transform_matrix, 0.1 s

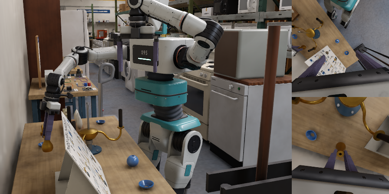R 634 -109 114, 21 -2 -98, 13 99 0, 29. L 376 240 435, 0 0 -100, -63 78 0, 128. Base. Camera 1129 1210 597, -62 -76 -22, -77 63 0
right matrix: -0.969 0.132 0.209 0.634 0.130 0.991 -0.024 -0.109 -0.210 0.004 -0.978 0.114; gripper: 0.029
left matrix: -0.777 -0.630 0.001 0.376 -0.630 0.777 0.004 0.240 -0.004 0.003 -1.000 0.435; gripper: 0.128
base: 0.000 0.000 0.000

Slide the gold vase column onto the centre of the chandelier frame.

right matrix: -0.970 0.132 0.206 0.620 0.130 0.991 -0.026 -0.107 -0.207 0.002 -0.978 0.172; gripper: 0.023
left matrix: -0.777 -0.630 0.002 0.376 -0.630 0.777 0.005 0.240 -0.004 0.002 -1.000 0.436
